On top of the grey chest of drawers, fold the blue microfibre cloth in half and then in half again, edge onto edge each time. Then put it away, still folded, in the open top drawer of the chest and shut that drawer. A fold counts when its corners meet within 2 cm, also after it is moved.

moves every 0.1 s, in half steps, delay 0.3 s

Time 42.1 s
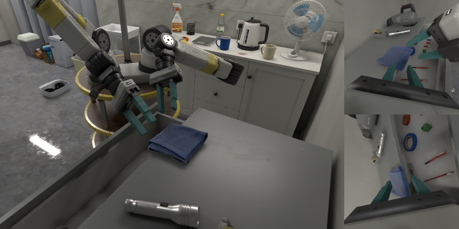C534 R482612391560554441454584530065e383515459 L496608410506553416413545522036e566609495

R505490512511490501500 L525466517511464535500e512420513
R505492512509490500500 L523470516511468532500e511422519
R504492509504494500500 L516476513508476524500e509432522
R502494505504496502500 L511484510506484514500e505448521
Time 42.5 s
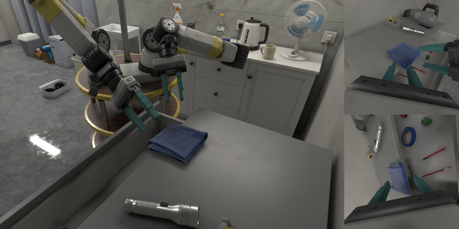C534 R484610394564559452450580533076e381513461 L503600414514565425401515495036e569591494

R500496504 L504492504503492508500e504472511
L501498503501498503500
hold
hold
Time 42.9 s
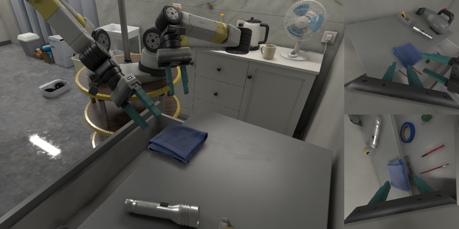C534 R484609395566562457448579534076e381513462 L506595416515571431402500479036e571576499

R506504496498500499496 L509494509503504499500
R513512491498500499492 L523486521507506499500
R521520486 L542476532512510499500
R527524482501500498489 L557470542516516499500
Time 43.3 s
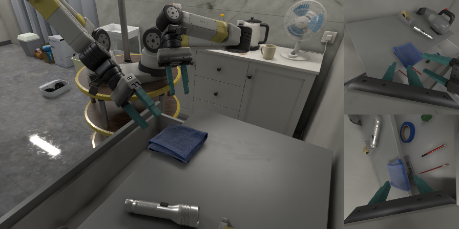C534 R485609395566562457448579534076e381513462 L507596417514571432402499479036e571575500

R531524480 L564466550518518500500e524488582
R530524481500498500500 L568464552520518501500e518466592
R523520485 L569464553521520499500e512466582
R515514488500500500484 L569464553521520499500e506468572
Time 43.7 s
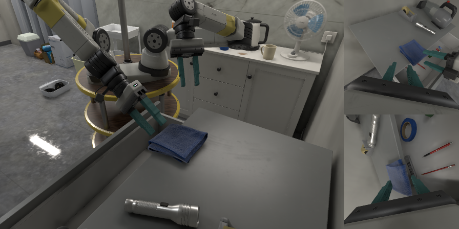C534 R490614391567561457449579534064e384517456 L517590424508578438401501488036e575574511

R507506495 L569464553521518499500e499452573
R500500500500500500486 L569462555521518499500e492440570
L563464552521518499500e484438562
R497498501498500499487 L560468546518516500500e482442549
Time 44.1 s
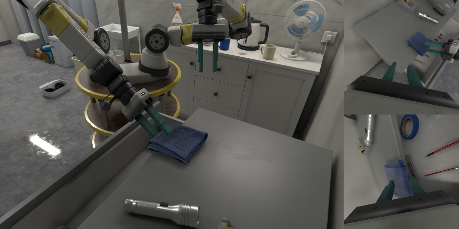C534 R495618388567561458448579533048e389521451 L533583436500587450400502503036e578567530

L545476534514512498500e486460529
L528484523510508498500e488470514
L512492513e492482507
Le497494501
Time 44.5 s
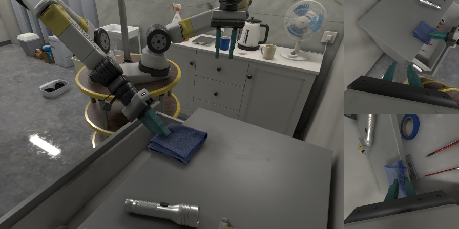C534 R495618388567561458448579533021e389521450 L545576445494592462401500515036e575554544

hold
R497498501500500500490 L497498501
hold
hold
hold
